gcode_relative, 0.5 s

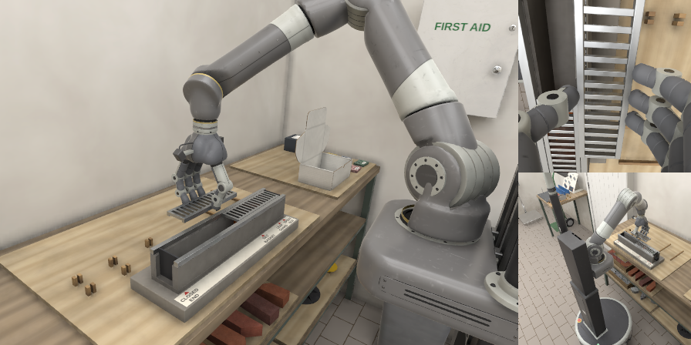R 586 45 169, 1 0 -100, 100 -5 1, 53, tips 0 -40 176, 30 37 178, 0 36 178, -30 36 178. Base. Camera 76 672 542, 46 -82 -35, -86 -51 7

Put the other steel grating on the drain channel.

G91 G1 X-53.8 Y71.1 Z-7.4 A0.0 B0.0 C0.0 S38.3
